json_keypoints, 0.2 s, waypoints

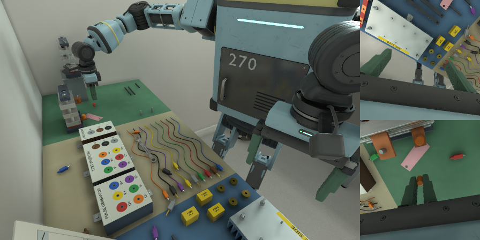R 322 -638 104, 0 0 -100, -34 -94 0, 12. L 393 180 268, 0 0 -100, 0 -100 0, 110. Base. Camera 691 167 529, -65 -50 -56, -63 77 4
{"right": {"points": [322.5, -638.1, 223.9, 328.0, -622.4, 104.0, 316.9, -652.9, 103.9]}, "left": {"points": [393.1, 179.6, 387.8, 393.1, 114.6, 267.8, 393.1, 244.6, 267.8]}, "base": [0.0, 0.0, 0.000]}

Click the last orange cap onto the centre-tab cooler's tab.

{"right": {"points": [353.0, -649.6, 258.3, 356.4, -639.9, 138.3, 349.6, -658.7, 138.3]}, "left": {"points": [393.1, 179.7, 387.8, 393.1, 114.7, 267.8, 393.0, 244.7, 267.8]}, "base": [-0.1, 0.1, 0.000]}
